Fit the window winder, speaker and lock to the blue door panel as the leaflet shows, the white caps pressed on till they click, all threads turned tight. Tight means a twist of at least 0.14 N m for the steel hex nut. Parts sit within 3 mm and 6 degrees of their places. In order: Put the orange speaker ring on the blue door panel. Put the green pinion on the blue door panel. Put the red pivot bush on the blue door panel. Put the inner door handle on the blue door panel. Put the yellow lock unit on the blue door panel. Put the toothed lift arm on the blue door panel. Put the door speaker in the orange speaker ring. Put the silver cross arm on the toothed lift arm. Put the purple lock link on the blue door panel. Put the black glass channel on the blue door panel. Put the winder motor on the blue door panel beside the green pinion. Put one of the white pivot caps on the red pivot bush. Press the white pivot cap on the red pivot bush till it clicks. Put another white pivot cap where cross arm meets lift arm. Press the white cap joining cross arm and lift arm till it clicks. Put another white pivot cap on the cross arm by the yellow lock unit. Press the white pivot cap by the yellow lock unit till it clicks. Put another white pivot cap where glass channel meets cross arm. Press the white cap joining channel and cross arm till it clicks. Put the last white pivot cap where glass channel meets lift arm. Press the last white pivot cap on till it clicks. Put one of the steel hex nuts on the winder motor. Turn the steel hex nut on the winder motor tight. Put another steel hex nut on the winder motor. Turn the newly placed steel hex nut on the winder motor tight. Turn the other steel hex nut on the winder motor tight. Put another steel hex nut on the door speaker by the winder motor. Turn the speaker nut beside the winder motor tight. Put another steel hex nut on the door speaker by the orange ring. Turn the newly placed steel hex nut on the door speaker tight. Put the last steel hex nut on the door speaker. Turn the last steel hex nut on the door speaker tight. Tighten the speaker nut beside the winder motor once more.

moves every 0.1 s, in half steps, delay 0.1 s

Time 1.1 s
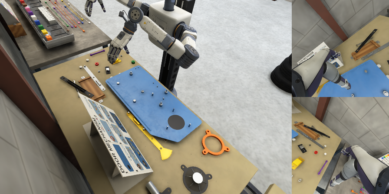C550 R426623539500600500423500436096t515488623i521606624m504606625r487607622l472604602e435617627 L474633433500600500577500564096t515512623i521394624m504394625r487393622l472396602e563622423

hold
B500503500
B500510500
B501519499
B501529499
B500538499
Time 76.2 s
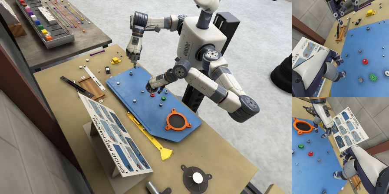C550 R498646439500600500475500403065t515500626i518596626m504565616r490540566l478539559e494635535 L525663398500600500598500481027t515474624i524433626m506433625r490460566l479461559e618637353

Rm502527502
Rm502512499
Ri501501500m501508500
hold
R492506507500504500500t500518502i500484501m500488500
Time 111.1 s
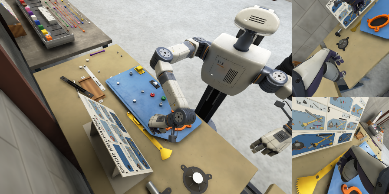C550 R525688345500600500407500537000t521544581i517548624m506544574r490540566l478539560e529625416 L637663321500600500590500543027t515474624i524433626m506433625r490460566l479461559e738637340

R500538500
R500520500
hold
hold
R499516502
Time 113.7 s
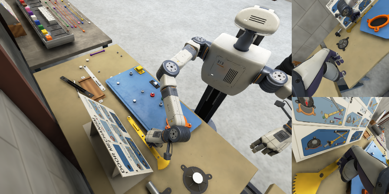C550 R522700333500600501407500537000t521544581i517549625m506544574r490540566l478539560e540636405 L637663321500600500590500543027t515474624i524433626m506433625r490460566l479461559e738637340

hold
hold
hold
Ri500499499
hold
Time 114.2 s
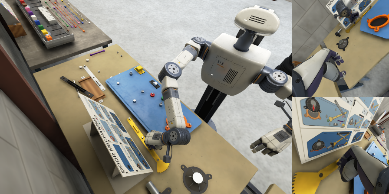C550 R521700332500600500407500537000t521544581i517547624m506544574r490540566l478539560e541636404 L637663321500600500590500543027t515474624i524433626m506433625r490460566l479461559e738637340

R502496499
R502480499i501497499
R501464498i500502501
R502456499i500500501
R500458500i499501501e501472502
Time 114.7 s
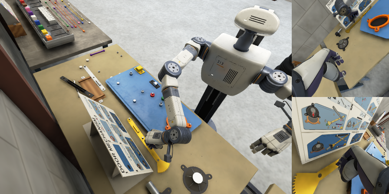C550 R522693332500600500407500537000t521544581i517548624m506544574r490540566l478539560e541633404 L637663321500600500590500543027t515474624i524433626m506433625r490460566l479461559e738637340

R500464500
R500476500i500501500
Ri500501500
Ri500501500
hold
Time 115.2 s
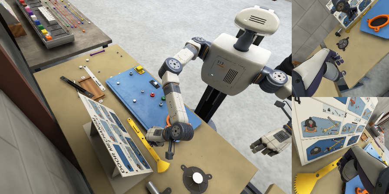C550 R522689332500600500407500537000t521544581i518546624m506544574r490540566l478539560e541630404 L637663321500600500590500543027t515474624i524433626m506433625r490460566l479461559e738637340

Ri500502501
Ri499503501
Rt500501509i498513504
Rt498489532i497533504
Rt496463543i498549501
Rt495445531i499547497l501500500
Ri500533495
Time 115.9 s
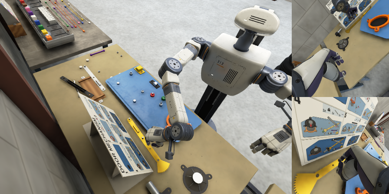C550 R522689332500600500407500537038t517513624i515589628m506544574r490540566l478539560e541630404 L637663321500600500590500543027t515474624i524433626m506433625r490460566l479461559e738637340

Rt498477500
Rt499492498
Rt500497499
hold
R500494500t500511501i500488502
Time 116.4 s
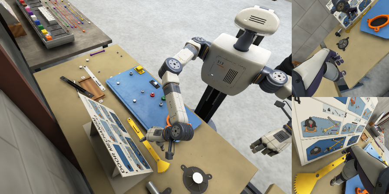C550 R522689332500600500407500537072t515488623i515606624m506544574r490540566l478539560e541630404 L637663321500600500590500543027t515474624i524433626m506433625r490460566l479461559e738637340

R500476500t500516500i500483500
R498454501500498500500t500516496i500484497
R497434503500492500500t500513490i500488489
R494430506500482500500t501512484i501488484
R490450514498464501500t501511487i501490487e459456544
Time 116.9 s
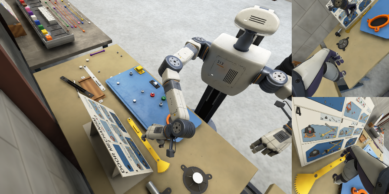C550 R522680332500600501406500533040t515509617i515583618m506544574r490540566l478539560e539623407 L637663321500600500590500543027t515474624i524433626m506433625r490460566l479461559e738637340

R485478519498448501500t500505496i500500499e443466559
R480496525500438500500t500506498i500497500m500500498r500500499l501500498e435476574
R480500525500434500500t500502498i500498498m500499500r500500501l501500500e437484575
R480500525500432500500t500501497i500498496m500500501r500500501e440490579
R482500522500434500500t500500499i500499498m500500501e445498579
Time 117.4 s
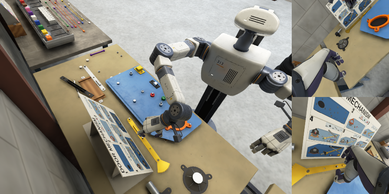C550 R517675337499600500402499481025t516519607i516575608m506543574r490540566l479539560e525617424 L637663321500600500590500543027t515474624i524433626m506433625r490460566l479461559e738637340

R482504522499440498500t500502499i501495498r500500499e454504570
R485510519499448498500t501508498i502489497m500500497r500500497l500500498e463506564
R490518514500462500500t500502499i500498499m500500499r501500500l500500499
R494528506500478500500t500499500i499503501m500500501r500500501
R497538503500488500500t500497501m500500502l500500501
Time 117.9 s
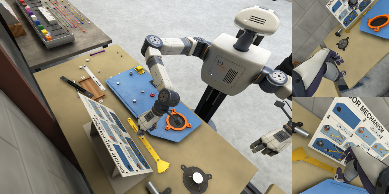C550 R514677341500600500416500446018t516523605i517569606m506544573r490540565l479539559e517619437 L637663321500600500590500543027t515474624i524433626m506433625r490460566l479461559e738637340

R499546502
R498550501
R498554501
R500554500
R500554500e499522496
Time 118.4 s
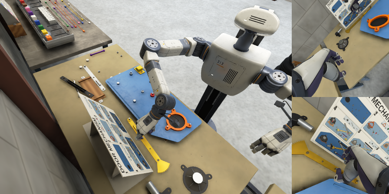C550 R514691342500600500418500443023t516521606i516573607m506544574r490540566l478539560e515626436 L637663321500600500590500543027t515474624i524433626m506433625r490460566l479461559e738637340

R500550500e502518491
R500542500
R500524500
hold
hold
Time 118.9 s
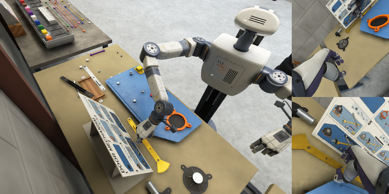C550 R513699342500600500418500443023t516521606i516573607m506544574r490540566l478539560e516629435 L637663321500600500590500543027t515474624i524433626m506433625r490460566l479461559e738637340

R500500500500498500500
R502508499
R502516499
R502524501
R500526500
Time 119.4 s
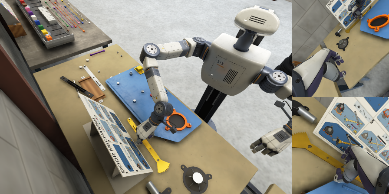C550 R514700342500600500418500442023t516521606i516573607m506544574r490540566l478539560e515630435 L637663321500600500590500543027t515474624i524433626m506433625r490460566l479461559e738637340

R499534502
R499542502
R499544502
R499544502501500502500
Rt502500500
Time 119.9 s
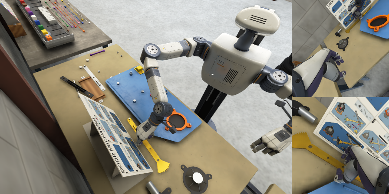C550 R514701341502600500418502442023t515520606i516573607m506544574r490540566l478539560e516631434 L638663322500600500590500543027t515474624i524433626m506433625r490460566l479461559e738637340

hold
Rt503500500
R499540504t502505500i500495500
hold
Ri501495500
Rt502506500i501495500
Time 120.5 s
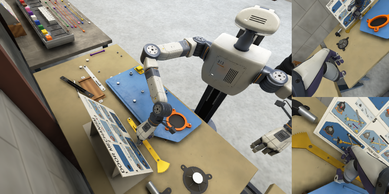C550 R514701341503600501418503442021t515520607i517569608m506544574r490540566l478539560e516632434 L637663322500600500590500543027t515474624i524433626m506433625r490460566l479461559e738637340

Ri500495500
Rt502501499i501495500
Ri500495500
Ri500495500
Ri500498502
